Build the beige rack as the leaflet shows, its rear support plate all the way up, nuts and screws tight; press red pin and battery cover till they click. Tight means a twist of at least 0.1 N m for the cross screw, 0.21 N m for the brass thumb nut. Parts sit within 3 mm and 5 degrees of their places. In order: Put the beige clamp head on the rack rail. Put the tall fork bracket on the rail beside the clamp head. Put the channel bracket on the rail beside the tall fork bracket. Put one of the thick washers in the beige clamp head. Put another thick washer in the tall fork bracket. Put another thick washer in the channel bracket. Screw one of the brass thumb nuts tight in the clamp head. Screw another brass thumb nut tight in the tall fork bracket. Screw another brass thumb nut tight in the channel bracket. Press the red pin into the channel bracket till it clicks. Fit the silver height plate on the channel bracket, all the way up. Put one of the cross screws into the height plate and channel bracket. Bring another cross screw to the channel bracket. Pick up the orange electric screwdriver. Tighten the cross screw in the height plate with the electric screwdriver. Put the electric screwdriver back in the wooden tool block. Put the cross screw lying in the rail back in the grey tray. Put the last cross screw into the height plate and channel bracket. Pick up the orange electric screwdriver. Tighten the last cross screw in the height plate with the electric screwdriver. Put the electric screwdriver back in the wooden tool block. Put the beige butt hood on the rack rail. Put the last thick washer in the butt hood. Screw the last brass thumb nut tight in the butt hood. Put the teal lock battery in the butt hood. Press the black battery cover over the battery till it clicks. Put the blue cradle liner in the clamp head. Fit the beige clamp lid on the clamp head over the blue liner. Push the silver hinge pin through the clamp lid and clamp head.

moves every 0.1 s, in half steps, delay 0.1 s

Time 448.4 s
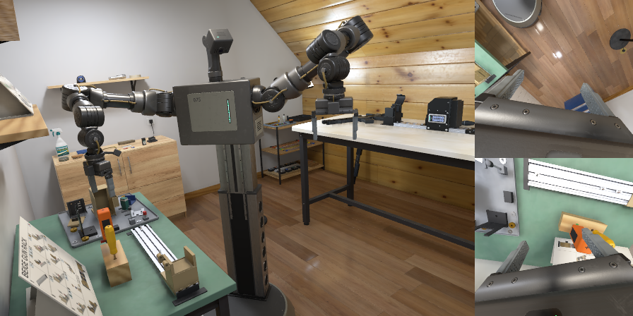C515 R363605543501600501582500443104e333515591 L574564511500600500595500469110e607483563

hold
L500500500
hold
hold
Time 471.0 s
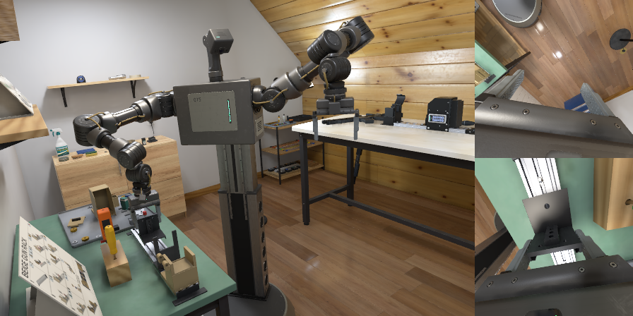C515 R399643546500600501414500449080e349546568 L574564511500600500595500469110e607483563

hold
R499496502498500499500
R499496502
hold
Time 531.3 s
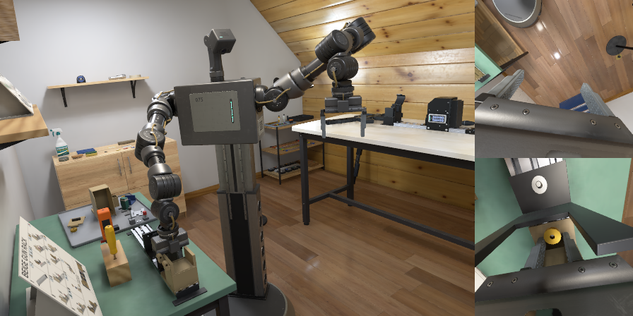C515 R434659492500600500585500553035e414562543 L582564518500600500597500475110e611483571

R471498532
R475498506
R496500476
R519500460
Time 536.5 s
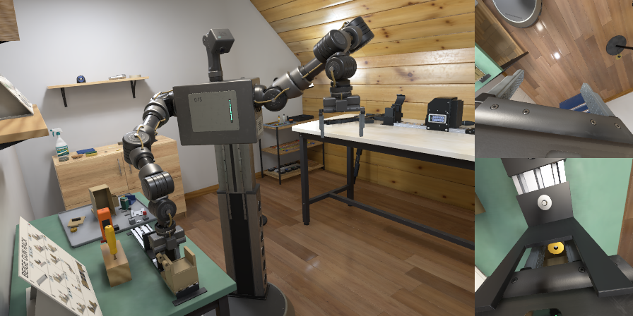C515 R429659497500600500585500553035e403563544 L581563518500600500597500475110e611483571

R517500461
hold
R496500491
hold
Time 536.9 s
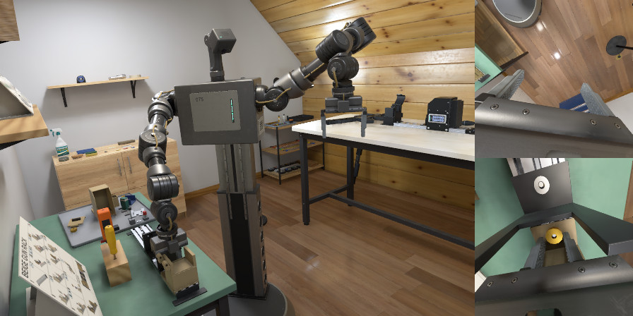C515 R433659492500600501584499554035e416564544 L583564518500600500597500475110e611483571

hold
R505498503
R512500512
R501500529
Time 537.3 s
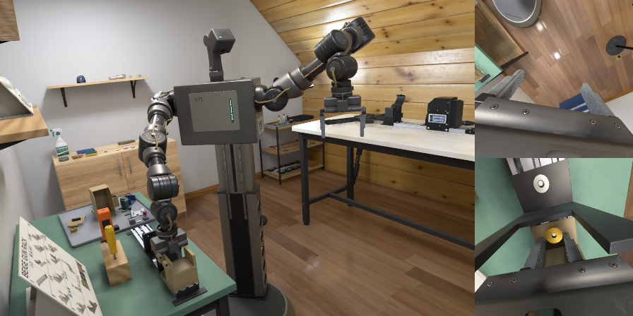C515 R433659492500600500585500553035e416564544 L582564518500600500597500475110e611483571

R482500541
R470500533
R474500508
R494498475
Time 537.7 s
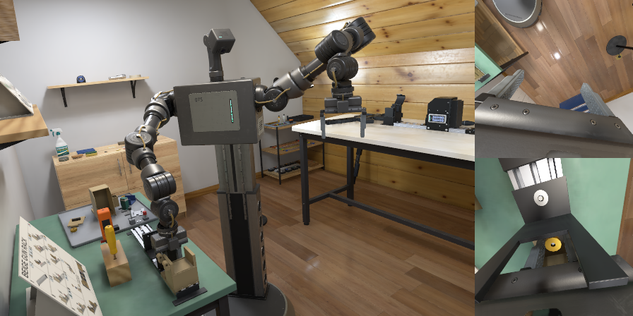C515 R431660497500600500585500553035e403564544 L582564517500600500597500475110e611483571

R519500460
R531498465
R525500490
R502502524
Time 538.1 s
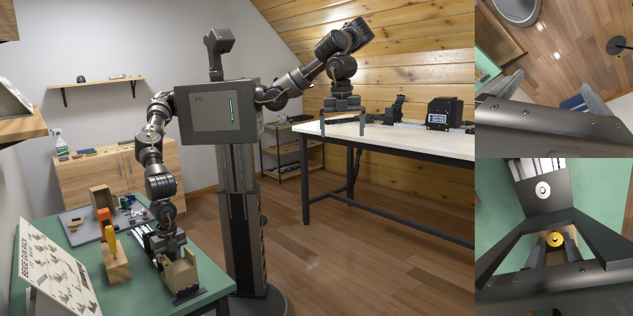C515 R433659492500600500584500554035e414564544 L582564518500600500597500475110e611483571

R480500541
R470498533
R474498508
R496498476
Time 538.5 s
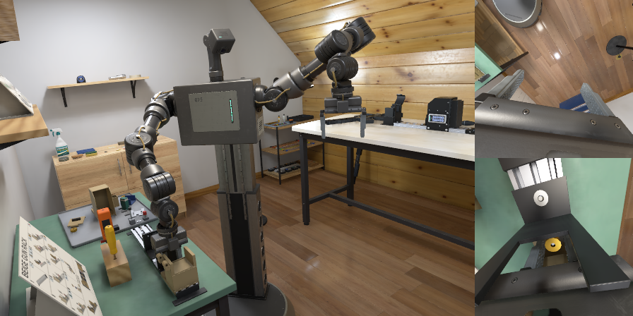C515 R432660496500600500584500554035e403564544 L582564517500600500597500475110e611483571

R519500460
R530498467
R526500492
R503502525
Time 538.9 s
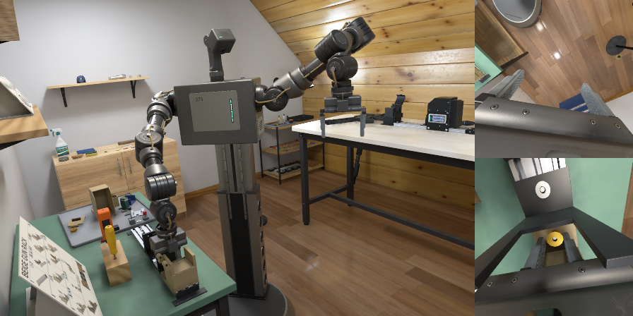C515 R433659492500600500584500554035e415564544 L582564518500600500597500475110e611483571

R481500540500498500500
R480498532501486498500
R491498511500472500500
R501498491500464500500
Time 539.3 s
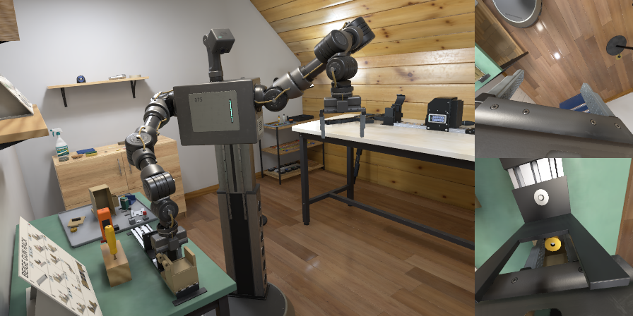C515 R431660497500600500583500556035e404564544 L581564517500600500597500475110e611483571

R505500484500466500500
R501500487500476500500
R499500495
hold
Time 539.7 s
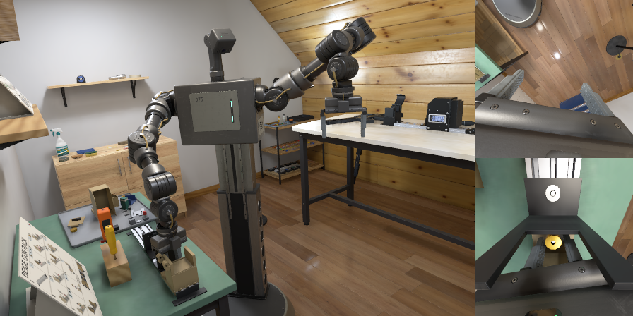C515 R432659495500600500569500572035e407563544 L583564518500600500597500475110e611483571

hold
hold
hold
hold
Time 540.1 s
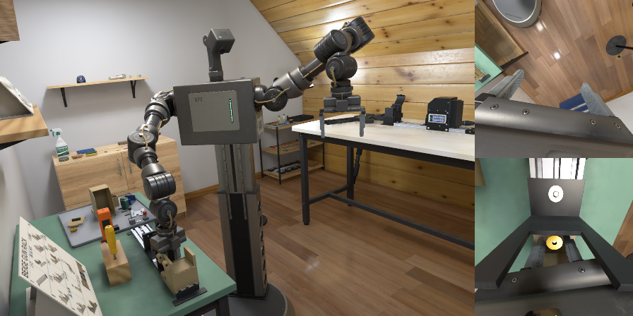C515 R431659495500600499568500573035e407563544 L582564518500600500597500475110e611483571

R501502498
hold
R502500501
hold
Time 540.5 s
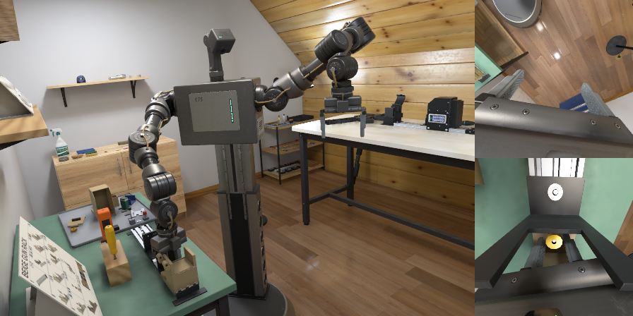C515 R432660494500600499568500573035e408563544 L582564518500600500597500475110e611483571

hold
hold
R498500499500500500465
hold
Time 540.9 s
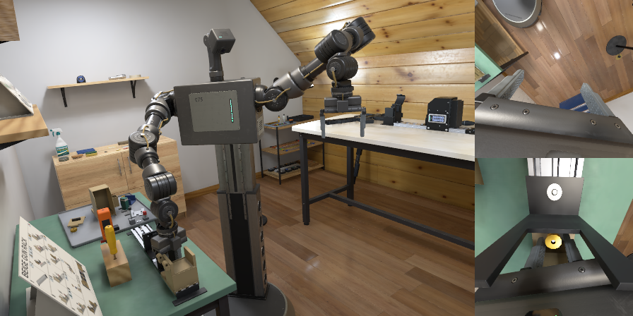C515 R432659495500600499568500573035e408563544 L582564518500600500597500475110e611483571

hold
hold
hold
hold
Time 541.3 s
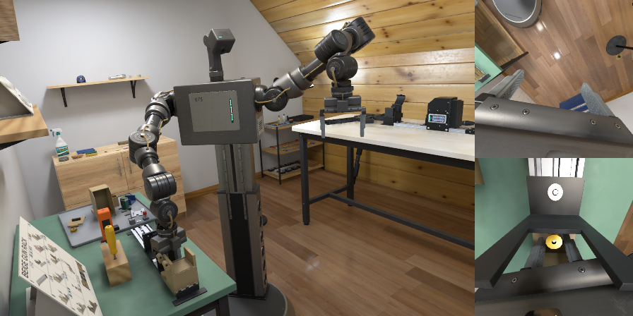C515 R432659494500600499568500573035e408563544 L582564518500600500597500475110e611483571

hold
hold
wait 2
R499500502500508500500
R499500502500524500500
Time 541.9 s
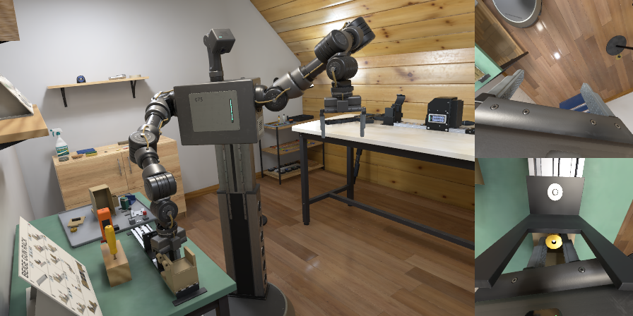C515 R432659494500600499568500573028e408563544 L582564518500600500597500475110e611483571

R502500501500538500500
R502500501501544498500
R502500501501534498500
R502500501500520500500
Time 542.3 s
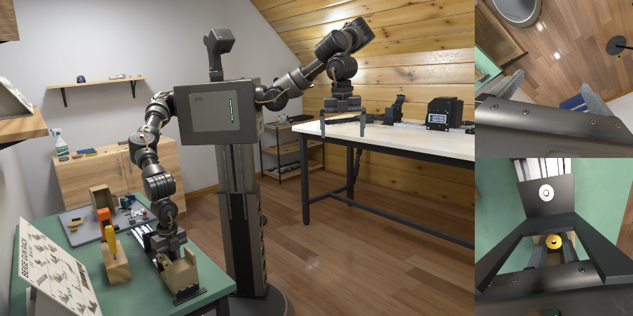C515 R432659495500600499581500558027e408564544 L582564518500600500597500475110e611483571

hold
R501500503500504500500
hold
hold
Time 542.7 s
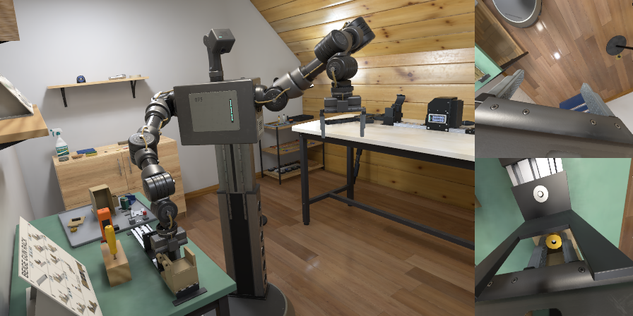C515 R432659494500600499586500552027e408565544 L582564518500600500597500475110e611483571

R502500501500516500500
R502500501500526500500
R502500501501534498500
R501500503501534498500
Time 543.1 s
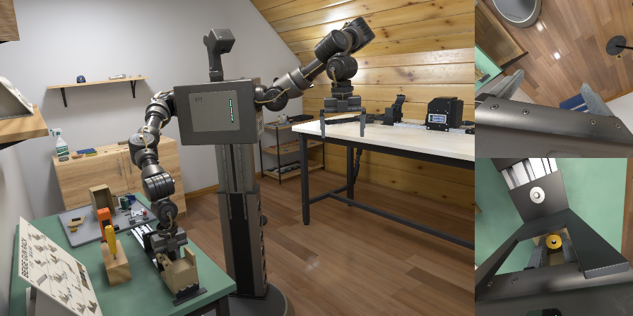C515 R432659494500600499590500544027e408565544 L582564518500600500597500475110e611483571

R501500503500526500500
hold
hold
hold
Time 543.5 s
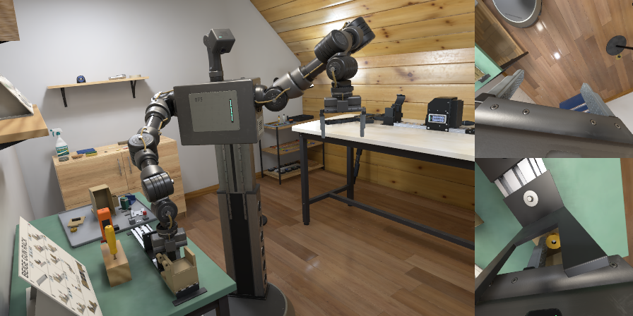C515 R432659495500600499595500532028e408566545 L582564518500600500597500475110e611483571

R502500501501502498512
hold
hold
hold
R498488499500502500500
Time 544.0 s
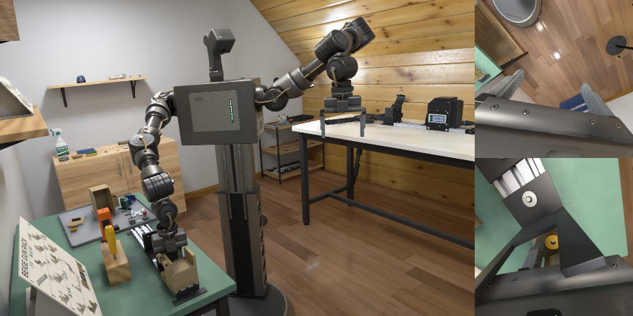C515 R432660495500600500595500531040e408566545 L582564518500600500597500475110e611483571

R497470501
R498446499e471462490
R500424500e466448486
R499402502e463430484
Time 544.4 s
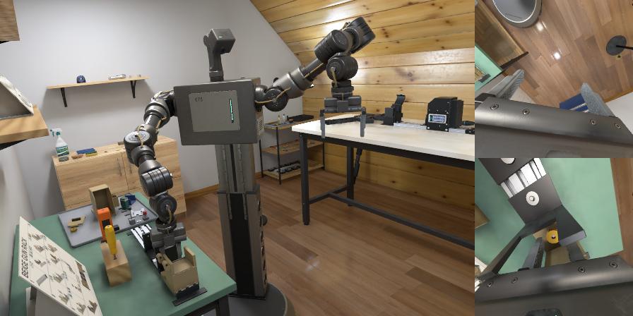C515 R432653494500600499595500531040e405563544 L582564518500600500597500475110e611483571

R499388502e462410486
R489386514500496500500e450396490
R473398540502490501500e432394501
R454422568502484501500e409400515
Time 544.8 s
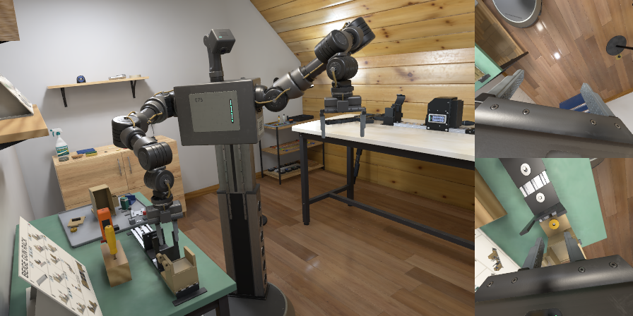C515 R432635495500600499595500532040e397547541 L582564518500600500597500475110e611483571

R439452589503478499500e399414528
R428482599503476499500e396446537
R423508603503474499500e397478543
R424522599503474499500e402500546
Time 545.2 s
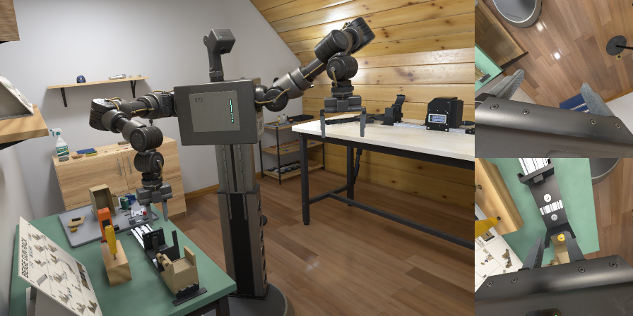C515 R419624513500600499589501545040e378530546 L582564518500600500597500475110e611483571

R421524595501474498500
R421528592501474498500
R419528591500474500500
R415526589502474501500
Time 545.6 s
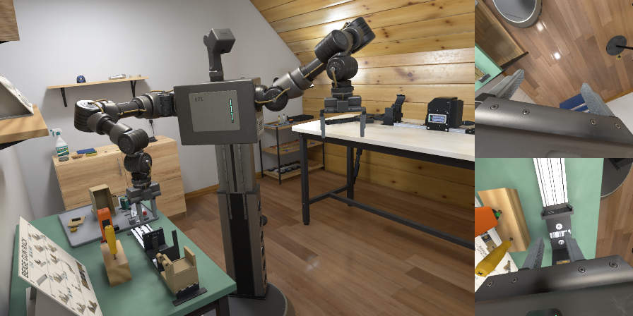C515 R404628530501600499580500560040e359531556 L582564518500600500597500475110e611483571

R414526588502474501500
R412524583502474501500
R409526580500474500500
R406526578500474500500
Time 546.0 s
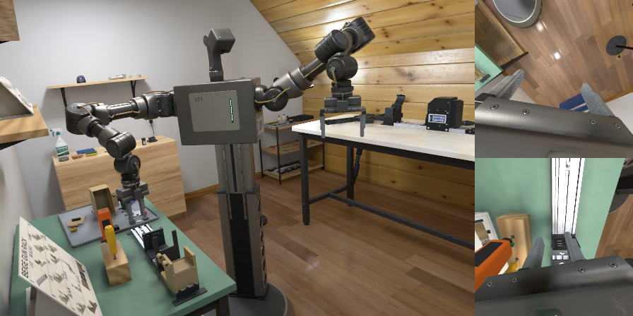C515 R388633547500600500568500573040e343535570 L582564518500600500597500475110e611483571

R403526579500474500500
R403526575500474500500
R403526572502474501500
R401524566502474501500
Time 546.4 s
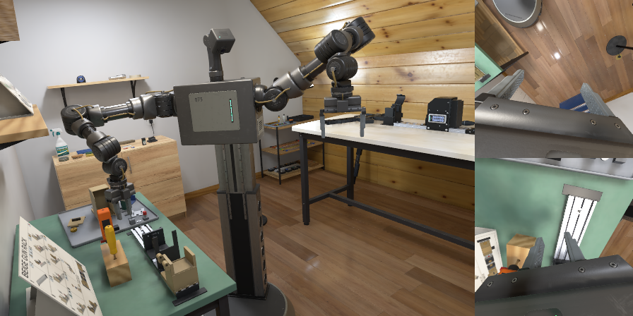C515 R369639562500600499554500584040e328538590 L582564518500600500597500475110e611483571

R399524565500474500500e460500612
R396526563500474500500e466502613
R394526559500474500500e474510613
R393524557500474500500e483516605
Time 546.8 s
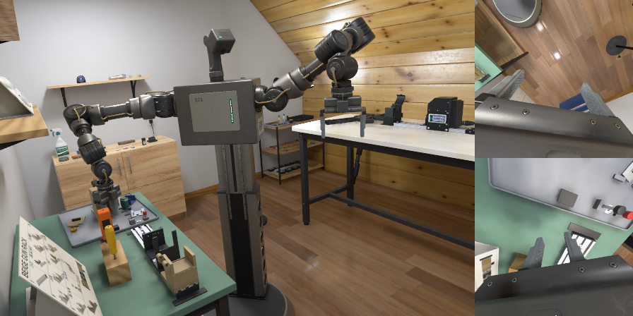C515 R350643574500600500539500592040e320539612 L582564518500600500597500475110e611483571

R390524555499474502500e490508590
R389524552499474502500
R389526547499474502500
R390526546500474500500
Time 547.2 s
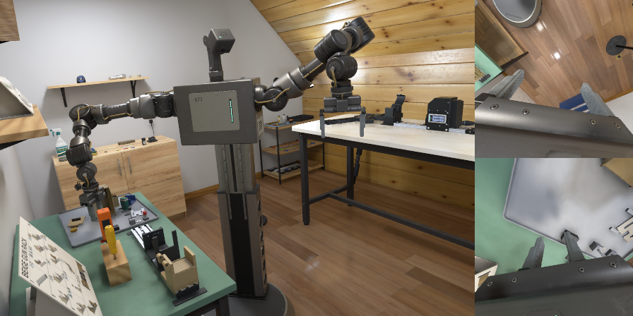C515 R328648584500600500523500597040e318541630 L582564518500600500597500475110e611483571

R387526544500474500500
R388524537500474500500
R391524537499476502500
R408520528499480502500
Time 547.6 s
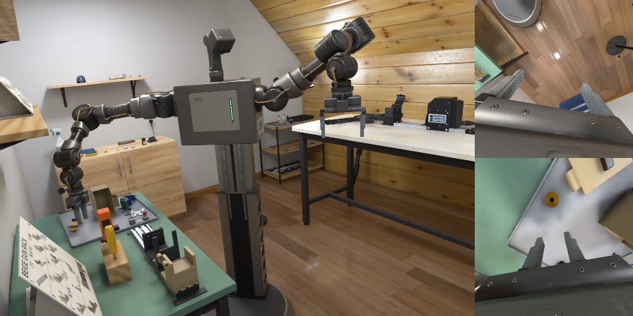C515 R307653592501600500506500600040e317542636 L582564518500600500597500475110e611483571

R425514523501484503500
R451508512501490503500
hold
R495502501500498500500
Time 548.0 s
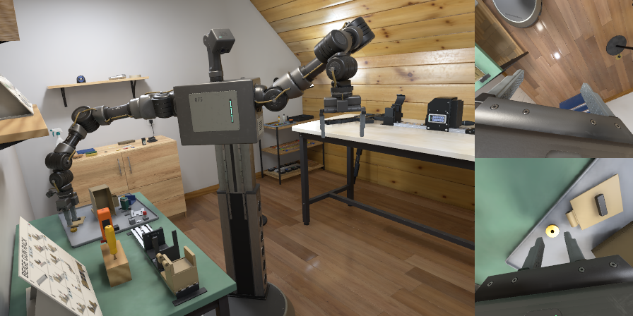C515 R294656597500600500496500600040e318543635 L582564518500600500597500475110e611483571

hold
hold
R502512497
R501526494
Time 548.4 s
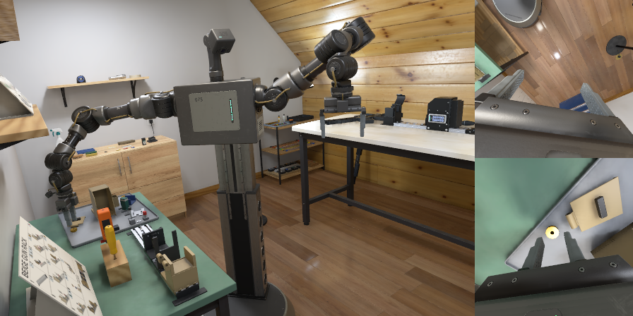C515 R294656597500600500496500600040e318544634 L582564518500600500597500475110e611483571

R501540494
R499542497499502502500
R501538498
R502528501
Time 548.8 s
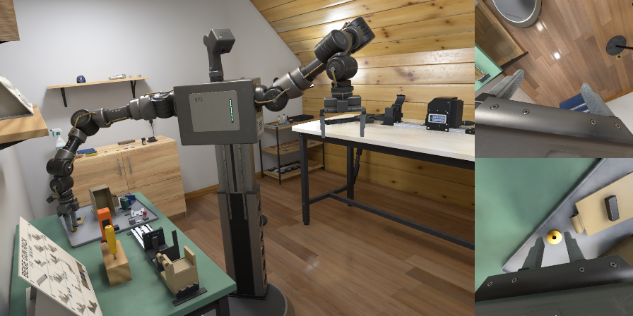C515 R294663596500600500496500600040e318547630 L582564518500600500597500475110e611483571

R502516501
hold
hold
hold
hold
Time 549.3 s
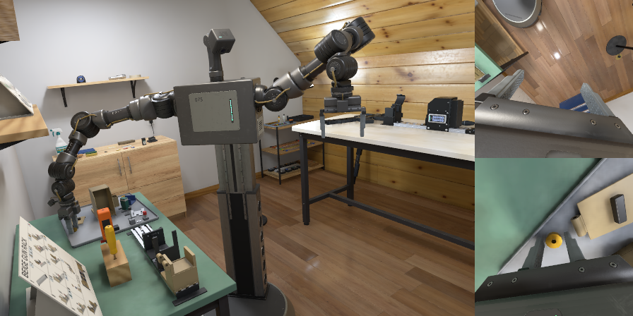C515 R294666596500600500496500600040e318549629 L582564518500600500597500475110e611483571

hold
R497498501
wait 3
R500500500500500500481
hold
hold
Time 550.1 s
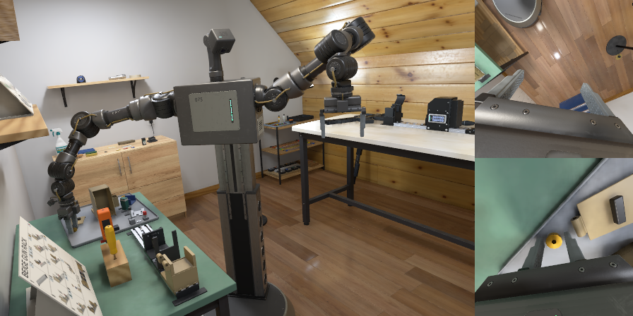C515 R294666596500600500496500600040e318549629 L582564518500600500597500475110e611483571

hold
R500496500
R502480501
R504458498
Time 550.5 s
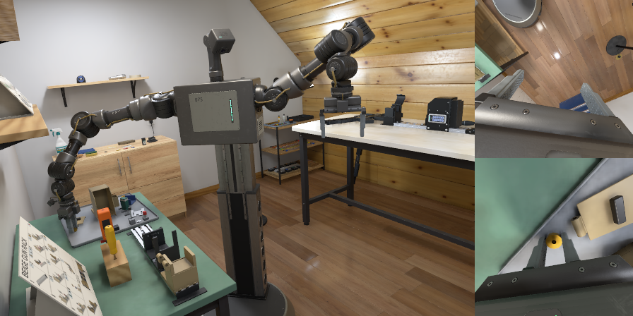C515 R294666596500600500496500600029e318549629 L582564518500600500597500475110e611483571

R516434489500502500500
R535422477500506500500
R565430462501512498500
R587446450501516498500
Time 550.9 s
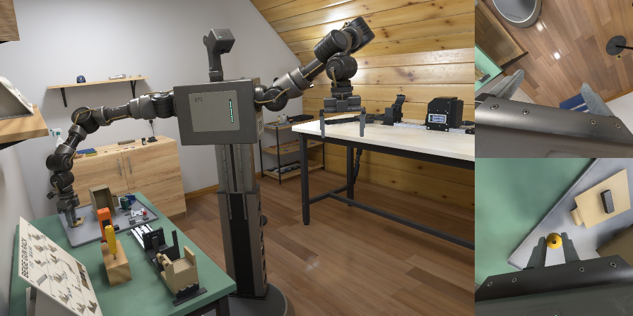C515 R296655594499600499498501600029e318543635 L582564518500600500597500475110e611483571

R601458442501520498500
R604462441500520500500
R607464443500520500500
R608464446501520498500e500488453
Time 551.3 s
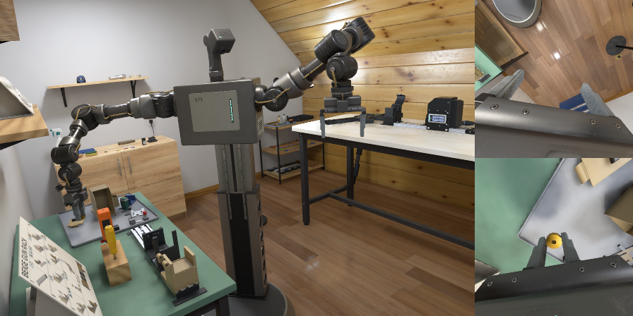C515 R314646584499600500510501599029e317541634 L582564518500600500597500475110e611483571

R607464448501520498500
R608464449501520498500
R608464449500518500500
R608464449501520498500
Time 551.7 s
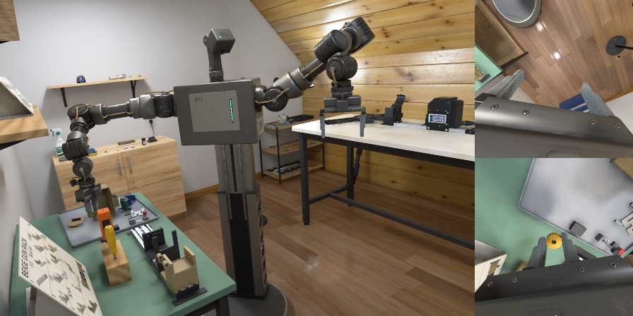C515 R334639574499600500523500597029e318540624 L582564518500600500597500475110e611483571

R608464449501520498500e519486406
R606464449501520498500
R605462447500520500500
R606466445500520500500e542476392 Le498500499
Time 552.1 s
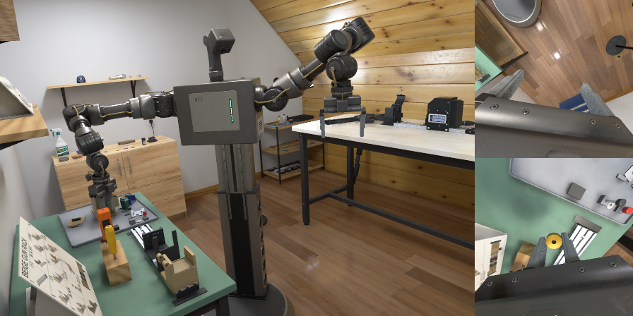C515 R355632564500600500536500593029e321537606 L582564518500600500597500475110e611483571

R605472442500520500500e553470385
R604482441501520498500e561474387
R604492437501520498500e568490392
R604502432498520499500e575500396
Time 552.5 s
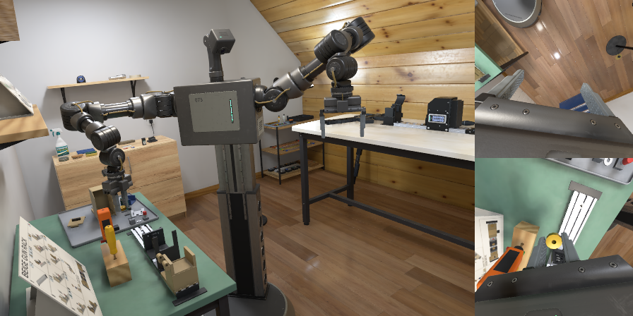C515 R375627553499600500548500588029e331533585 L582564518500600500597500475110e611483571

R600516432498520499500
R596526430498520499500
R591536427500520500500
R587536422500520500500
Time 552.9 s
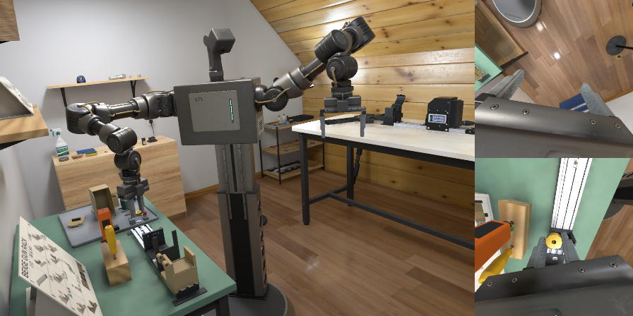C515 R395629540500600500559500581029e346535566 L582564518500600500597500475110e611483571

R583536417500520500500
R579540417498518499500
R570546419498516499500e590536452
R559552426497514501500e588536460
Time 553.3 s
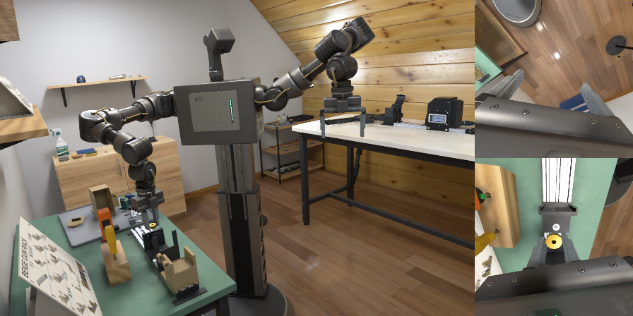C515 R411636524500600501569499572029e364542553 L582564518500600500597500475110e611483571

R544548440497512501500e570532473
R530538455497508501500e553526483
R514522473498506499500
hold
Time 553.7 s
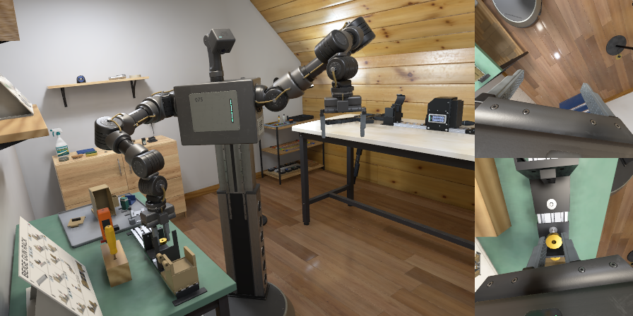C515 R420645513500600500575500567029e379548546 L582564518500600500597500475110e611483571

hold
hold
hold
R500514500
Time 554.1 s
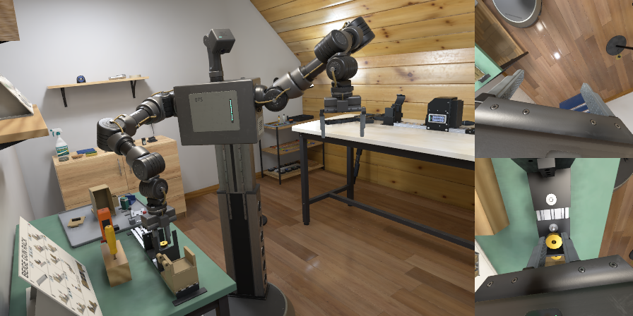C515 R421646511500600500576500565029e380549546 L582564518500600500597500475110e611483571

R500532500
R499546502
R497546501
R497538501
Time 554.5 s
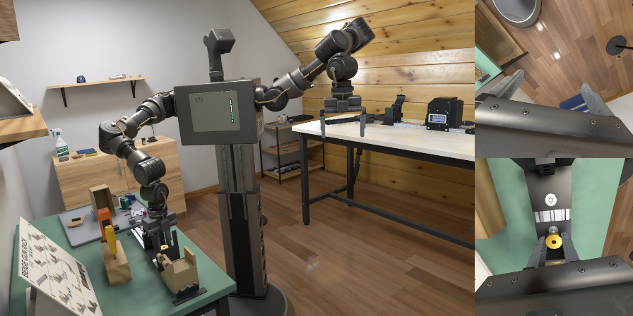C515 R421651511500600500576500565029e381553546 L582564518500600500597500475110e611483571

R500526500
R500518500
R500516500500502500500
R500512500500516500500
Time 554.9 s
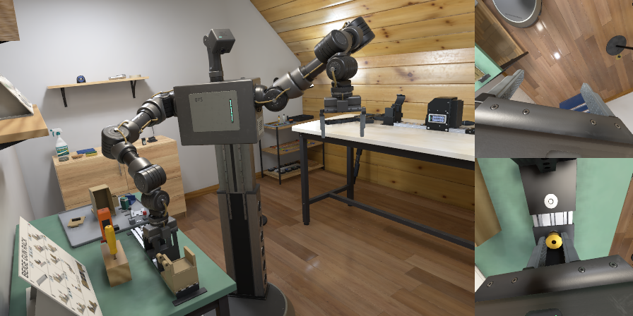C515 R421657511500600500576500565029e383557547 L582564518500600500597500475110e611483571

R501506498500532500500
R501506498500542500500
R501504498500542500500
R501498498500530500500
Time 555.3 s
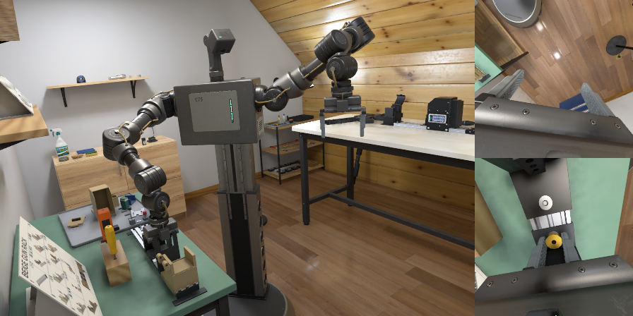C515 R421658511500600500585500552029e383559547 L582564518500600500597500475110e611483571

R499492497
R499490497e500488496
hold
hold
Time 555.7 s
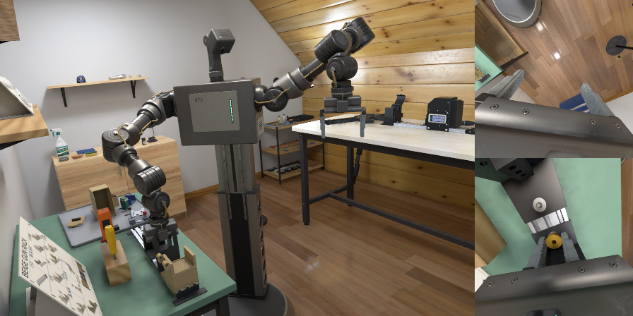C515 R421658511500600501591500540029e383560547 L582564518500600500597500475110e611483571

hold
hold
R500494500498500499510
R500498500498498499506
R500502500500488500500
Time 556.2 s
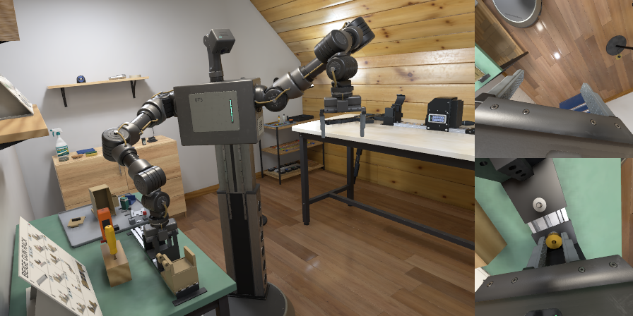C515 R421658511500600500591500540034e383559547 L582564518500600500597500475110e611483571

R499508502500478500500
R489510507500478500500
R481506507500484500500
R494502491500490500500
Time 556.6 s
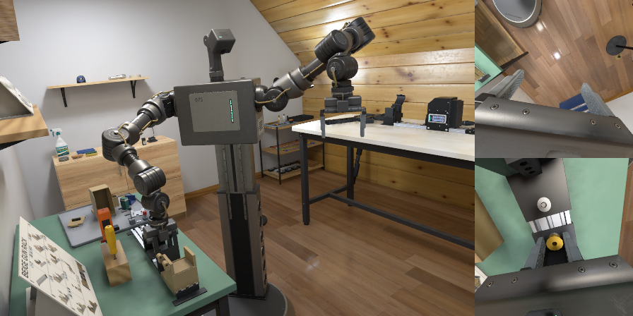C515 R420659512500600500586500551035e382559547 L582564518500600500597500475110e611483571

R510500471
R523500474
R524500496
R506502525
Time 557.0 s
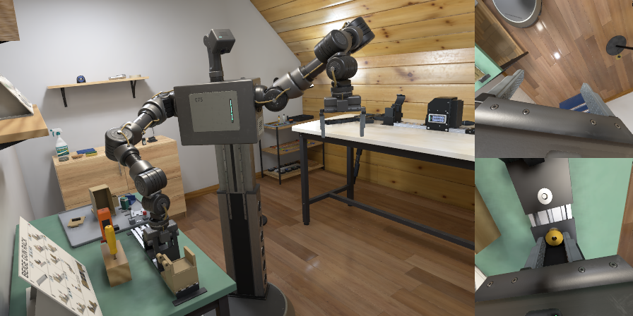C515 R422659509500600500584500554035e386559546 L582564518500600500597500475110e611483571

R483502539
R474500531
R475498506
R494498475
